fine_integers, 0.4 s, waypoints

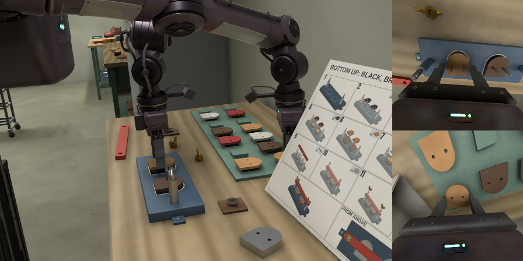R 609 -12 32, 0 0 -100, 25 97 0, 53. L 300 19 51, 0 0 -100, 7 -100 0, 64. Base. Camera 275 -854 398, 13 94 -31, 99 -16 -7
60935,-1163,3249,-3925,-31147,49,5279,30013,1905,5096,31353,1022,17,6379,0,0,0

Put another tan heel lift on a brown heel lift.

56800,-2367,9084,3020,-31247,51,4311,31106,3093,11311,31426,1037,38,6679,17,7,0
